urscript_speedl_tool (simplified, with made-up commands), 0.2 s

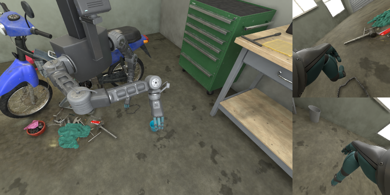R 73 687 499, 6 100 8, 12 7 -99, 96, tips 15 -12 123, 21 106 124, 4 106 125, -13 107 122. L -227 1265 1070, -7 97 -22, 11 23 97, 6, tips 17 -32 106, 18 -62 108, 6 -44 74, -10 -40 66. Base. Camera 1370, 0 72 70, 100 0 0

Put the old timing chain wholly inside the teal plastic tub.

right: speedl(in_tool([0.000, 0.000, 0.000, 0.00, 0.00, 0.00]), a=5)
right: rq_move(0)
right: set_thumb([0.000, 0.000, 0.000])
right: set_index([0.000, 0.000, 0.000])
right: set_middle([0.000, 0.000, 0.000])
right: set_ring([0.000, 0.000, 0.000])
left: speedl(in_tool([-0.027, 0.029, 0.149, -0.62, -0.07, -0.08]), a=5)
left: rq_move(238)
left: set_thumb([0.000, 0.000, 0.000])
left: set_index([0.000, 0.000, 0.000])
left: set_middle([0.000, 0.000, 0.000])
left: set_ring([0.000, 0.000, 0.000])
set_base([0.000, 0.000, 0.00])
